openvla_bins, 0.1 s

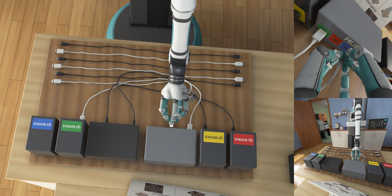R 99 82 1387, -8 95 30, -95 -16 26, 12, tips 0 -14 143, 10 -4 142, 5 8 141, -5 18 145, -13 -10 144. Base. Camera 1412, 0 -31 -95

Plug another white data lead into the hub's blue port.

128 127 128 123 128 128 29 128 128 128 128 128 128 128 128 128 128 128 128 128 128 128 128 128 128
